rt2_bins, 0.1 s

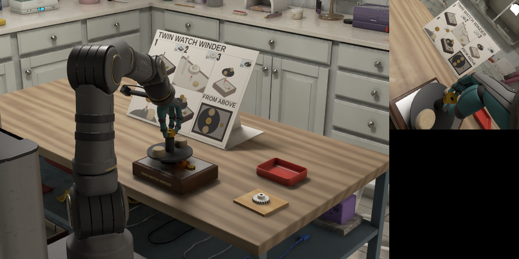R 469 211 126, -1 0 -100, 98 22 -1, 22, tips 13 23 104, 20 57 105, 5 57 105. Base. Camera -614 -857 732, 69 62 -37, 67 -74 0

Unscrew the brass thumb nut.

0 128 128 128 128 128 157 232 128 126 130 128 129 129 129 129 129 128 128 128
